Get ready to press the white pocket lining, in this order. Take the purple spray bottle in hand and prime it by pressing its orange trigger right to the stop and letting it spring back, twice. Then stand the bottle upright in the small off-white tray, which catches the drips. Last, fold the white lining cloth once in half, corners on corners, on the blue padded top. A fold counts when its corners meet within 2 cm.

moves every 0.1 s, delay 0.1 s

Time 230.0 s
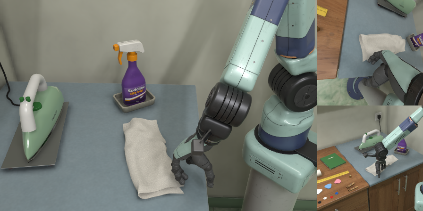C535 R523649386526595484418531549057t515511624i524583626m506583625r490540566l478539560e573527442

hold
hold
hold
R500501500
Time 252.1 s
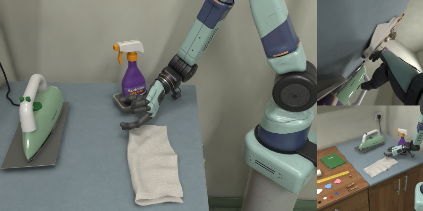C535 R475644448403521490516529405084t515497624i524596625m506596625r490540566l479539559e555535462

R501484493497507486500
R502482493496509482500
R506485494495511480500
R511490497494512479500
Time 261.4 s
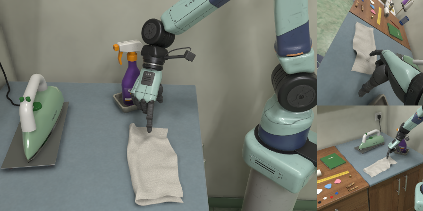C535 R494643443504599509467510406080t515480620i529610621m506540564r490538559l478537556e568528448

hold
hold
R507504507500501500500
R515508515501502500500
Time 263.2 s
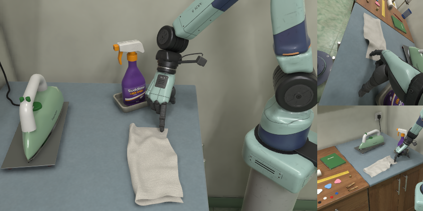C535 R506653457505599511461512409080t515480620i529610621m506540564r490538559l478537556e569528452

hold
R500502500
R500502500
hold
R500501500
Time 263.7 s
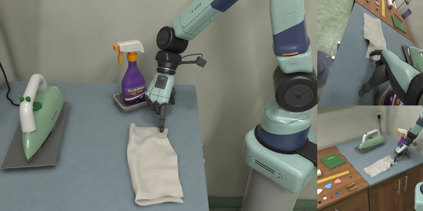C535 R506654457504599511461512409080t515480620i529610621m506540564r490538559l478537556e569528452

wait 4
R504495503
R508491506501500499500
R510495507
R508502506
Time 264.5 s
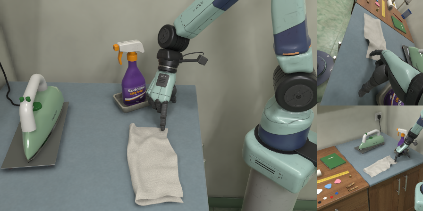C535 R508652458505599511461512409080t515480620i529610621m506540564r490538559l478537556e571527451

hold
R502504502501500500500
hold
hold
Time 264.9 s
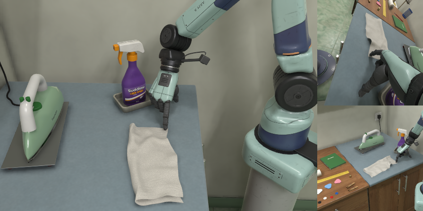C535 R509653459505599512461513409080t515480620i529610621m506540564r490538559l478537556e570528452

hold
hold
R500499500499500500500
hold
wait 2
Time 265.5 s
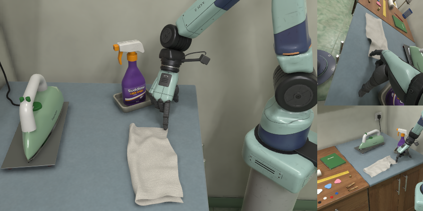C535 R509653459505599511461512409080t515480620i529610621m506540564r490538559l478537556e571528452

hold
R500502500
R500503500
R500503500
R500502500
R500502500
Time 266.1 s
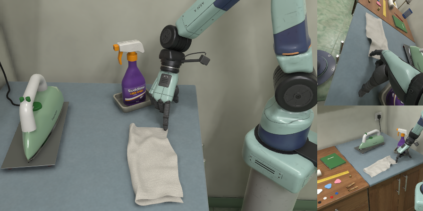C535 R509654459505599511461512409080t515480620i529610621m506540564r490538559l478537556e570528452

hold
R500501500
R500500500
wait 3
R495495494
R489490489
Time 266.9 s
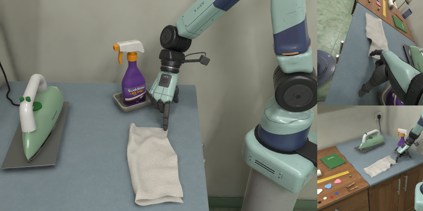C535 R509654459505599511461512409080t515480620i529610621m506540564r490538559l478537556e570528452

R481490480
R477495476
R480502478
R487504486
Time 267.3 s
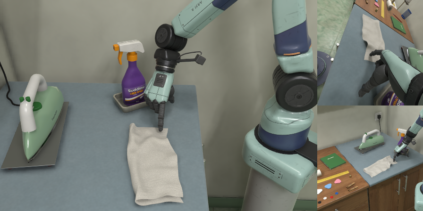C535 R503651453505599511462512409080t515480620i529610621m506540564r490538559l478537556e569528450

hold
hold
R500501500
hold
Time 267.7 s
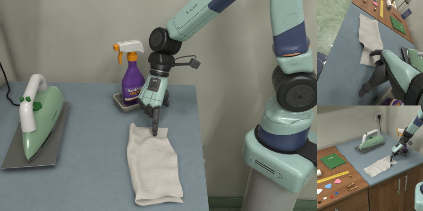C535 R501652450505599511461512409080t515480620i529610621m506540564r490538559l478537556e567528450

hold
R500500500
hold
R499502499
R499503499
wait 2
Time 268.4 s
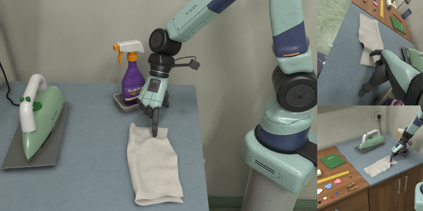C535 R501653450505599511461512409080t515480620i529610621m506540564r490538559l478537556e567529450

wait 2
R500501500
R500502500
R500503500
R500503500
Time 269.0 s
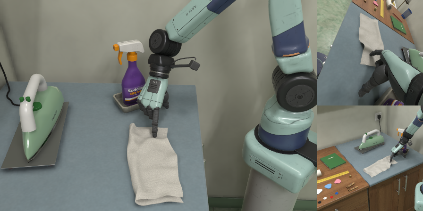C535 R501653450505599511461512409080t515480620i529610621m506540564r490538559l478537556e566529450

hold
hold
hold
hold
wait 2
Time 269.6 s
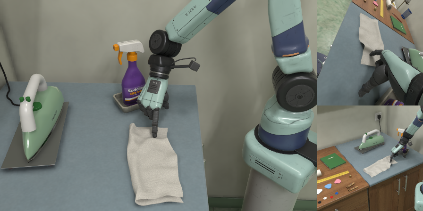C535 R501654450505599511461512409080t515480620i529610621m506540564r490538559l478537556e566529451

hold
R500488499
R501477496500499501500
R503475482498497501500
R506482467496494502500
R508491455495492502500
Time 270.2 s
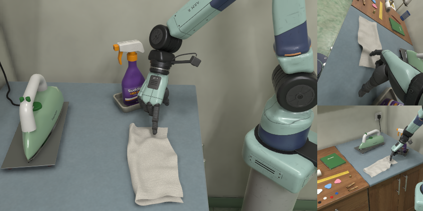C535 R501648447504599510463511408080t515480620i529610621m506540564r490538559l478537556e572527449

R506496464
hold
R501500493499498500500
hold
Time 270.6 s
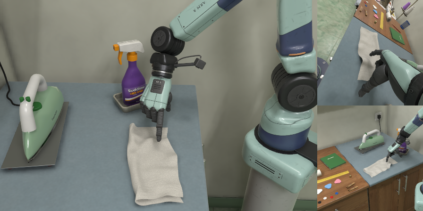C535 R503646437502600507468507405080t515480620i529610621m506540564r490538559l478537556e574526448

hold
R500500500
R501500497
R502499488498498500500
R504499479497497501500
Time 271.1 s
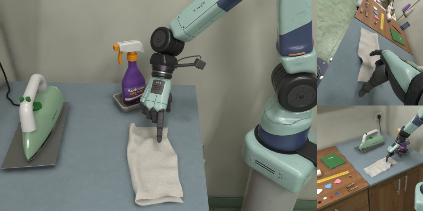C535 R503646436502600506469506405080t515480620i529610621m506540564r490538559l478537556e574527448

R504499473496495501500
R505499474497496501500
R503499483498497501500
R502499491
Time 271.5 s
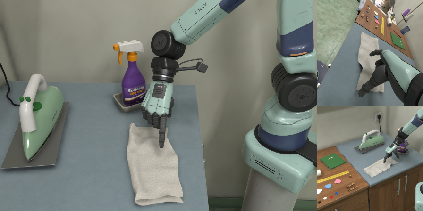C535 R505646428501600502474503404080t515480620i529610621m506540564r490538559l478537556e574526447

hold
hold
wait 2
Ri498500500
Rt500502501i494499501m500501502r500500501
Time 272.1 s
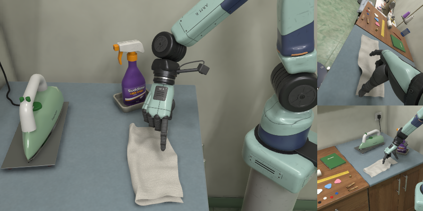C535 R505646427500600502474502403080t515480620i529610621m506540564r490538559l478537556e575526447

Rt500505502i491497502m500501505r500501503l500501501
Rt500507503i490496502m501502507l500501502
Rt500506503i492496502m501503508r500502506l501502502
Ri495498501m500502505l501502502
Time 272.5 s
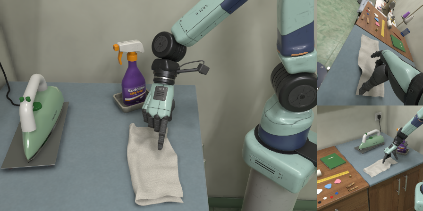C535 R505646427500600502474502403074t515485622i519607623m506541570r491539561l478537558e575526447

Rm500502503l501501501
Rl500501501
Rt500505501i500498501
R500501500t500516501i500488501
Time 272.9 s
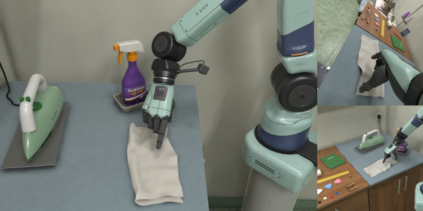C535 R505646427500600502474502403070t515489623i515605624m506544574r491540565l479539559e575526447

R500503500t500516501
R500504500t500513500i500486500
R500504500t499512500i499488500
R500504500t499514500i499487500
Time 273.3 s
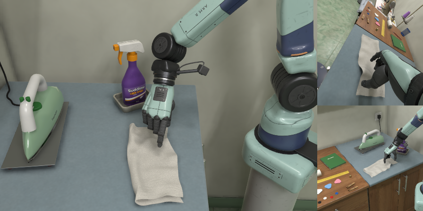C535 R505647427500600502474502403047t516505624i516590625m506544574r491540566l479539560e574526447

R500504500t500508500i500487500
R500505500t500505500i500495500
R500505500t500502500i500495500
R500505500t500502500i500498500
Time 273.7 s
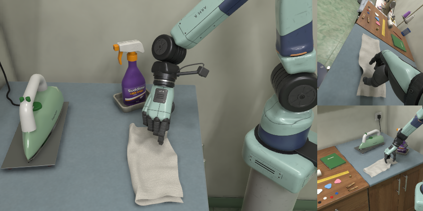C535 R505648427500600502474502403030t515516624i515577625m506544574r491540566l479539560e573527447

R500504500t500503500
R500503500t501504500i501495500
Rt500501500i500499500
hold
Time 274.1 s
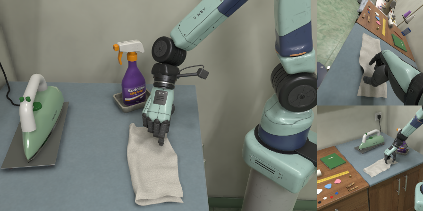C535 R505649427500600502474502403024t515519624i515573625m506544574r491540566l479539560e572527447

hold
R500504500500497500500i500501500
R500507500500493500500
R501511500500490500500
R501511501500489500500
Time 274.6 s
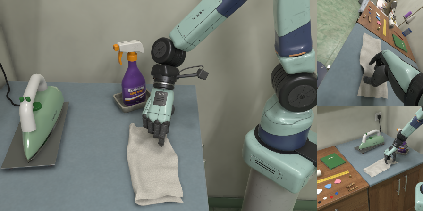C535 R505650427500600502477502403026t515518624i515575625m506544574r491540566l479539560e570527447

R501510500500490500500
R501508500500492500500
hold
hold
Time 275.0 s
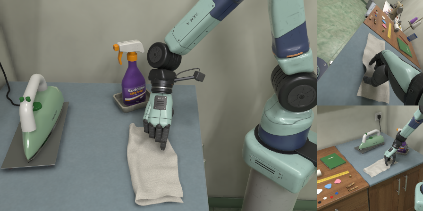C535 R505654427500600502489502401026t515518624i515575625m506544574r491540566l479539560e565529448

hold
hold
Rt500505500i500495500
R500500499
R500500498t500505500
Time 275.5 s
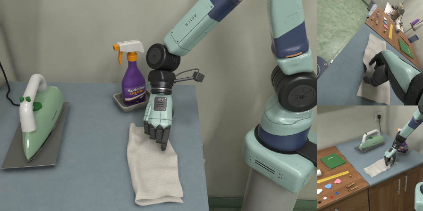C535 R505654427500600502490502401024t515520624i515573625m506544574r491540566l479539560e565529448

R500500497t500504500i500495500
R500500496t500504500i500495500
R500500496t500504500i500495500
R499500496t500504500i500495500
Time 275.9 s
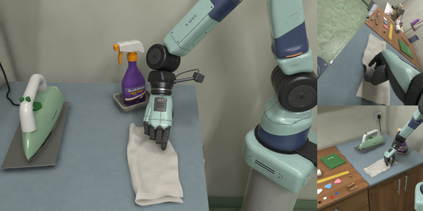C535 R505654426500600502490502401016t515525624i515568626m506544574r491540566l479539560e565529448

R499500496t500505500i500495500
R499500496t500505500i500495500
R500500496t500505500i501494500
R500500497t500505500i501494500
